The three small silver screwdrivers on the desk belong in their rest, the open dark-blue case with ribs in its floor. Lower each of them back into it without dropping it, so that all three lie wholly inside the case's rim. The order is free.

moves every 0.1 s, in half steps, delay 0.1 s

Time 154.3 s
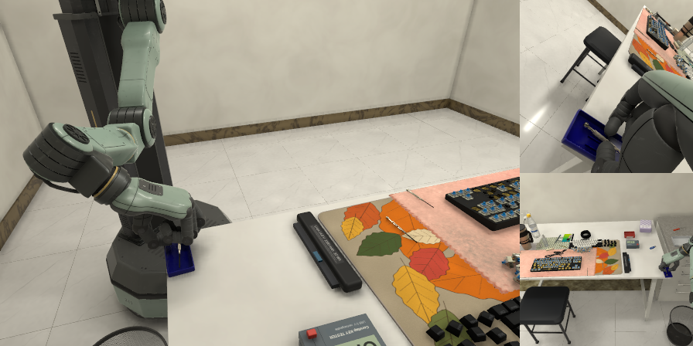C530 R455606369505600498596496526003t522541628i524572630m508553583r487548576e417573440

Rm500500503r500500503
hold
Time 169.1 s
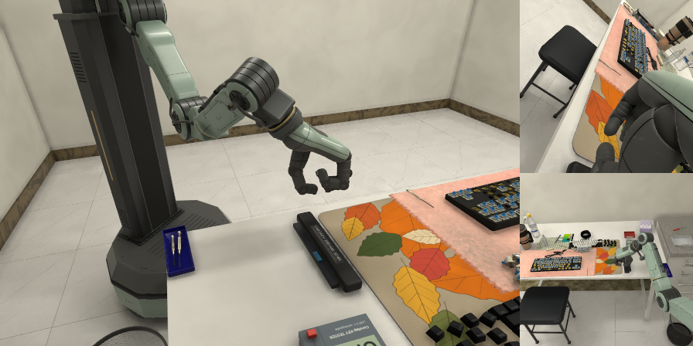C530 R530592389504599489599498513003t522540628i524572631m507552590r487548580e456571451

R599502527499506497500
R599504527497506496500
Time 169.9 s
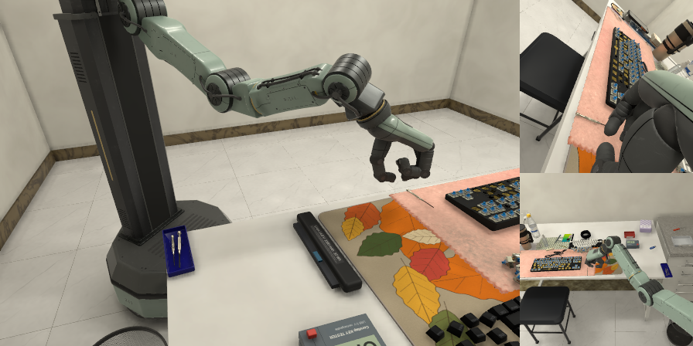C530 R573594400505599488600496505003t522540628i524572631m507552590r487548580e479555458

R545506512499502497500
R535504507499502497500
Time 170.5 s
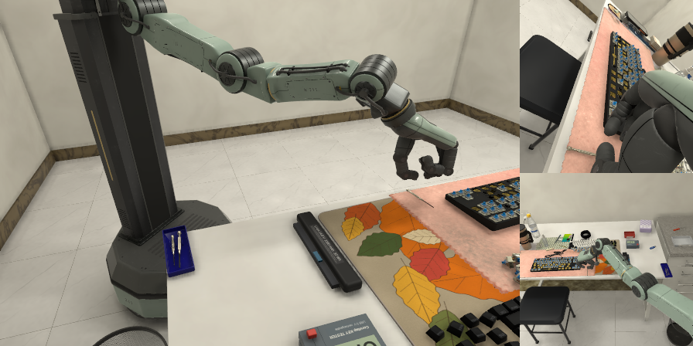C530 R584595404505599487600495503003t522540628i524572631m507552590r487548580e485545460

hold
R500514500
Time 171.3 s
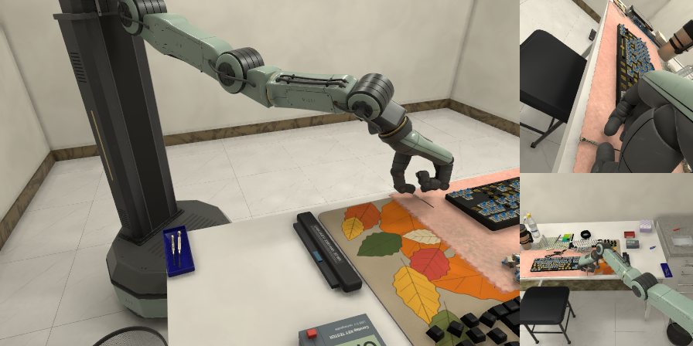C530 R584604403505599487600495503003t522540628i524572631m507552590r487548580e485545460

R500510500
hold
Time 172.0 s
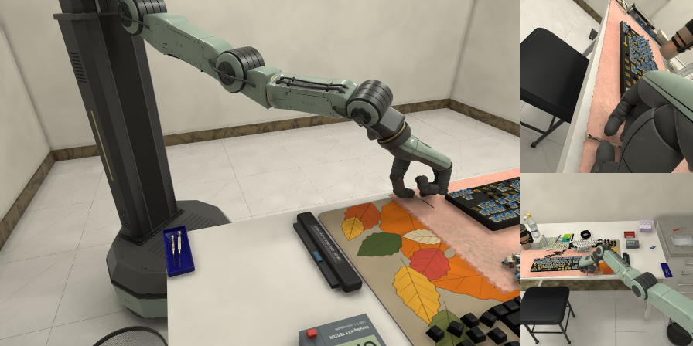C530 R584607403506599487600495503003t522540628i524572631m507552590r487548580e485544460

hold
Ri501495500
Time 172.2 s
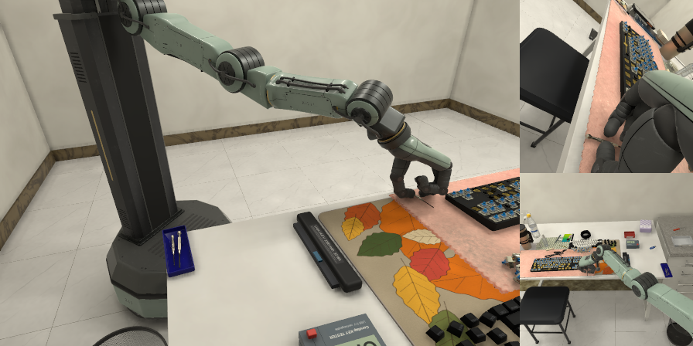C530 R584607403506599487600495503000t522543628i524570631m508552590r487548580e485544460

Rt500503500i501495500
Rt500503500i501495500
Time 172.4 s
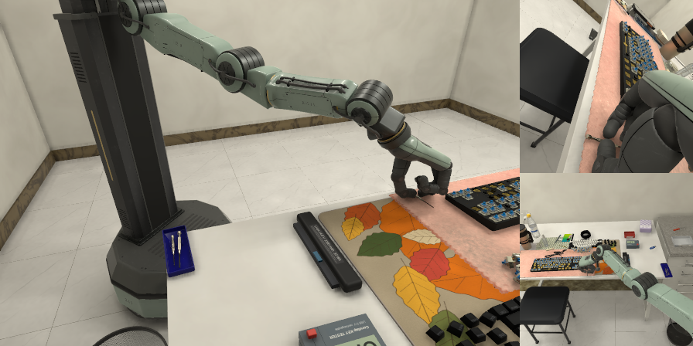C530 R584607403506599487600495503000t522545628i525567631m508552590r487548580e485544460

Rt500503500i500495499
Rt500504500i500495499
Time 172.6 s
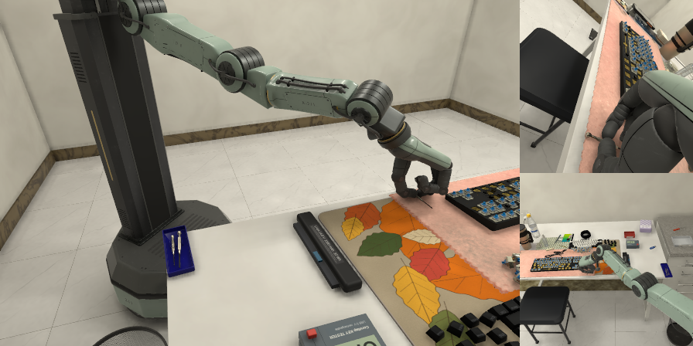C530 R584607403506599487600495503000t522547629i525565631m507552590r487548580e485544460

Rt500500499i500498499
Rt501503498i501496498m500500498r500500499
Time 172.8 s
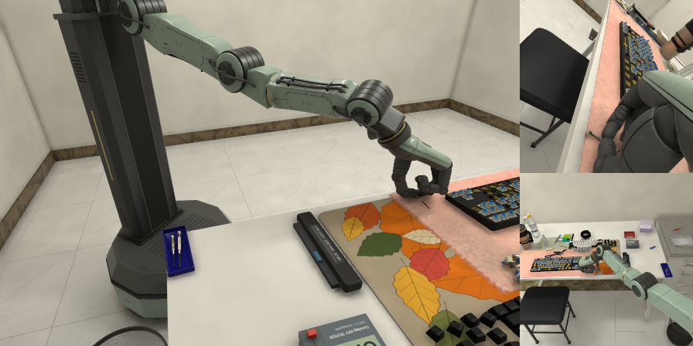C530 R584607403506599487600495503000t522547629i525564632m508552590r487548580e485544460

Rt501506497i501493496m501500496r500500496
Rt501507497
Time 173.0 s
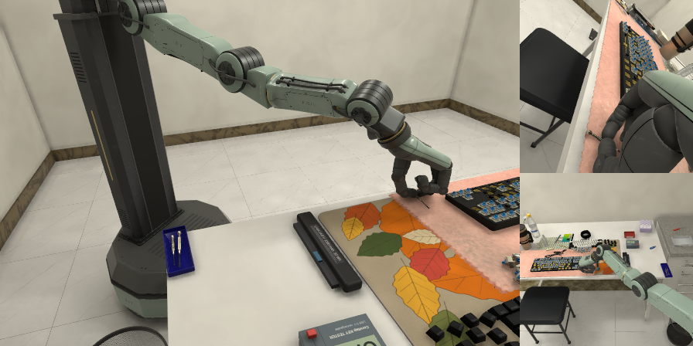C530 R584607403506599487600495503000t522547629i525564631m508552588r487548579e485544460

Rm500500496r500500496
R498496499m500500496r500500497
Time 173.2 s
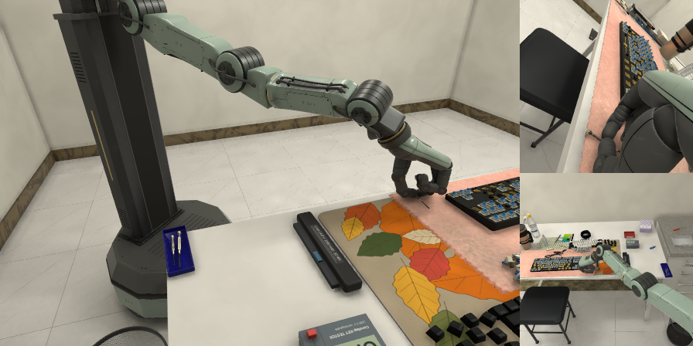C530 R584607403506599487600495503000t522547629i525564631m508552586r487549576e485544460

R500490500m500500496r500500497
R500484500m500500496r500501497
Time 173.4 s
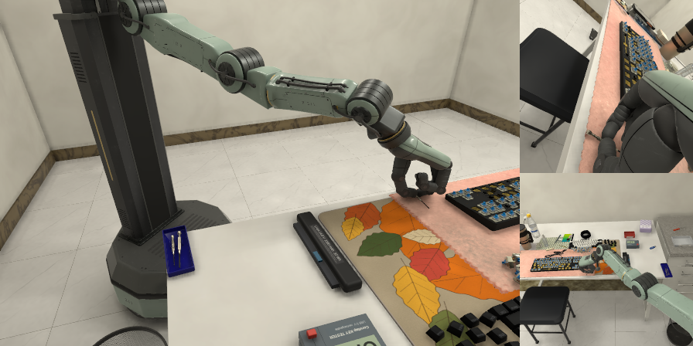C530 R584606403505599487600495503000t522547629i525564631m508552583r487549574e485545460

R500478500
R500472500m500500496r500501497
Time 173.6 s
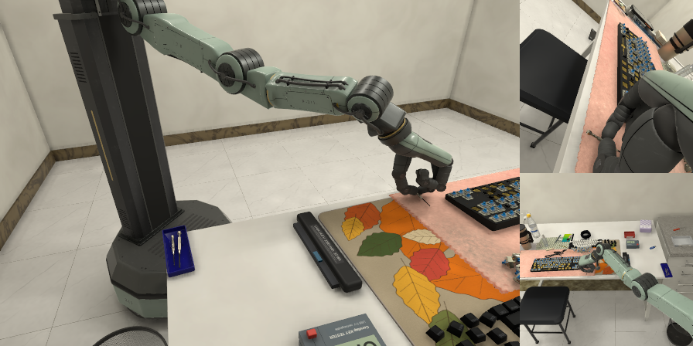C530 R584604403505599487600495503000t522547629i525564631m508552581r487549572e485545460

R500470500
R500480500m500501497r500501497
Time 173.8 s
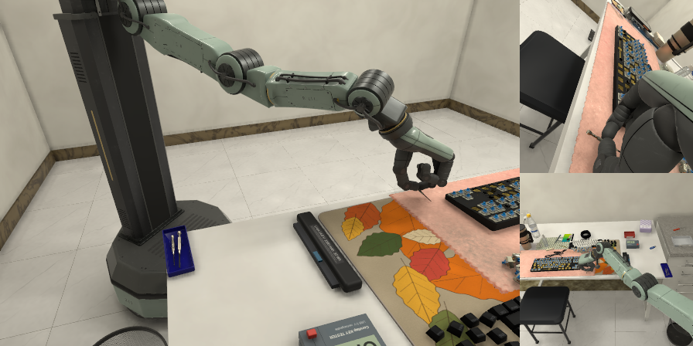C530 R584601403506599487600495503000t522547629i525564631m508552579r487550570e485545460

hold
hold
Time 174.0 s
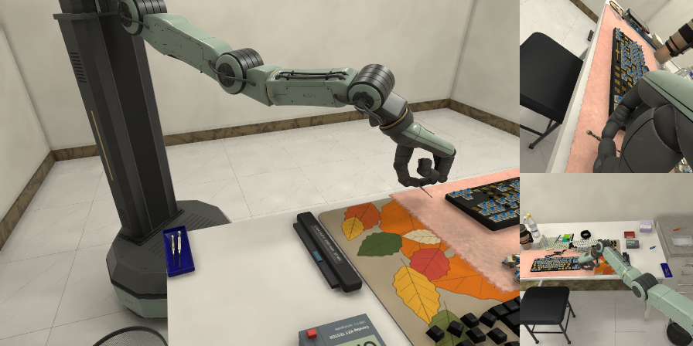C530 R584599403506599487600495503000t522547629i525564631m508553577r487550569e485545460

Rm500501499r500501499
R497496501
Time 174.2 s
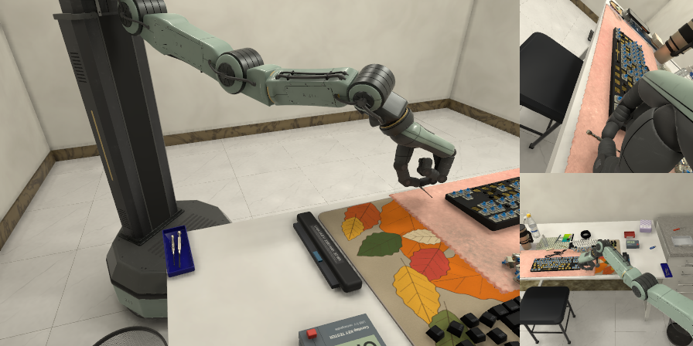C530 R584599403505599487600495503000t522547629i525564631m508553577r486551568e485545460

R486484497
R471472491500498500500
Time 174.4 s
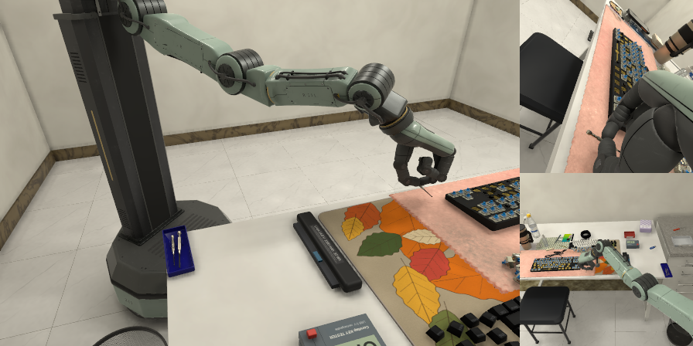C530 R584599403505599487600495503000t522547629i525564631m508554576r486551568e485546460

R453470487500496500500
R439476484
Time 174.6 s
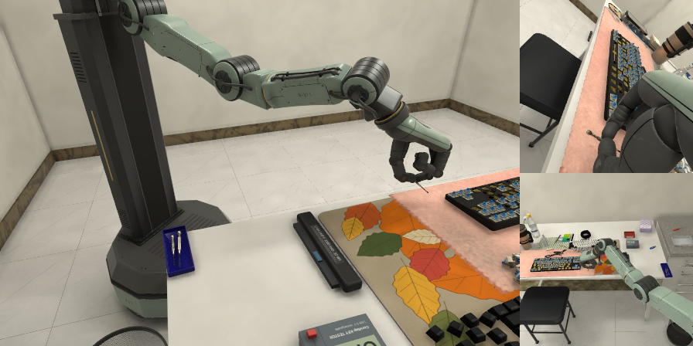C530 R580595402506599487600495504000t522547629i525564631m508554576r486551568e483549460

R423482480501496503500
R411488476501494503500
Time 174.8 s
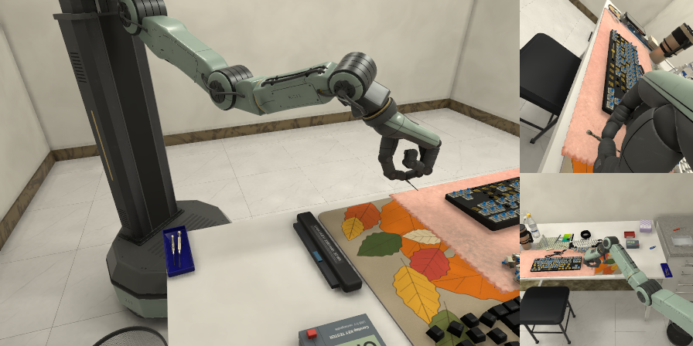C530 R572592400506599486600495505000t522547629i525564631m508554576r486551567e479555459

R403496474501494503500
R399500472501494503500
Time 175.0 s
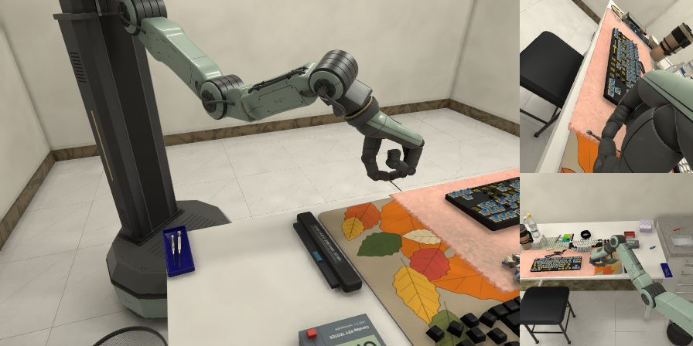C530 R562591397506599486600495508000t522547629i525564631m508554576r486551567e474560457

R399500472501494503500
R399500472501494503500
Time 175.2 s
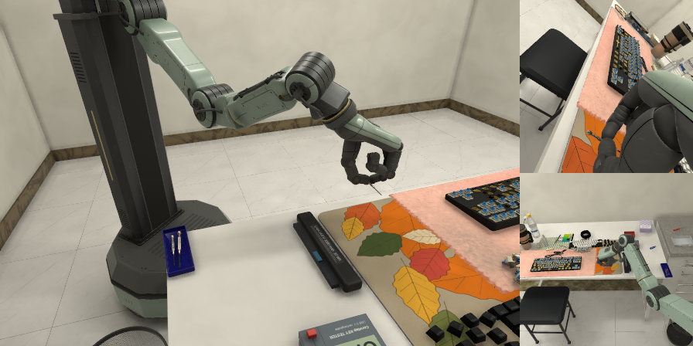C530 R550591394506599486599496510000t522547629i525564631m508554576r486551567e468566456

R399502472501494503500
R399502472501494503500
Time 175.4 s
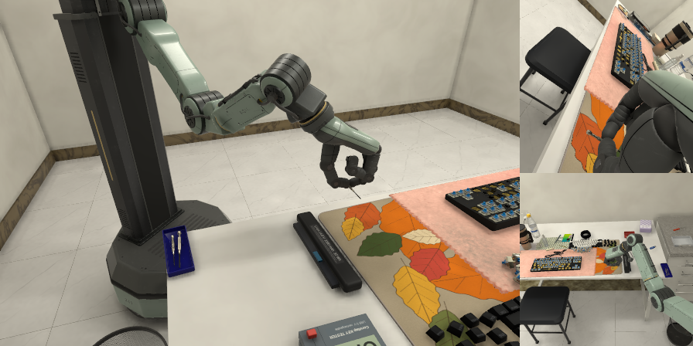C530 R539591391506599486599496512000t522547629i525564631m508554576r486551567e462569454

R399500472501494503500
R399500472501494503500
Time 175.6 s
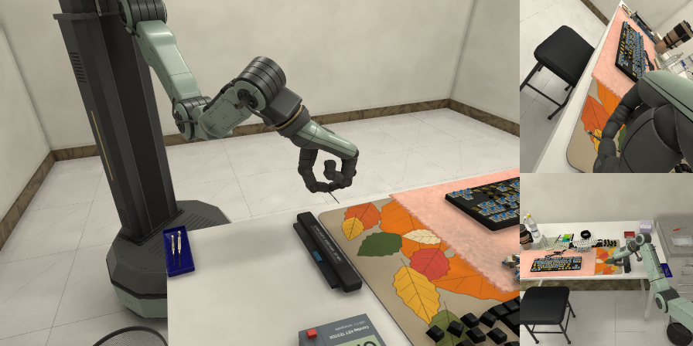C530 R528591388506599486599496514000t522547629i525564631m508554576r486551567e456572452

R399500472501494503500
R399502472499494502500
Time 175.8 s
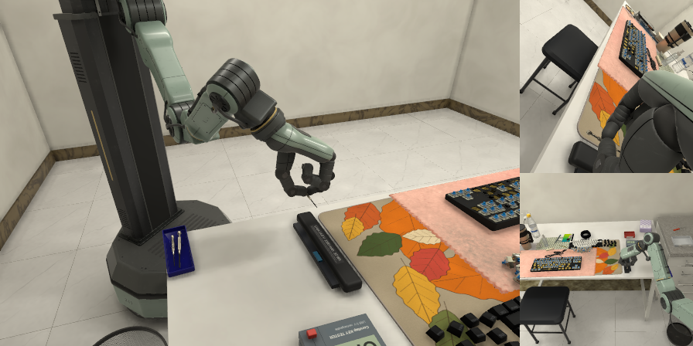C530 R517591385505599486599497516000t522547629i525564631m508554576r486551567e450574451

R398500471499494502500
R399500472501494503500
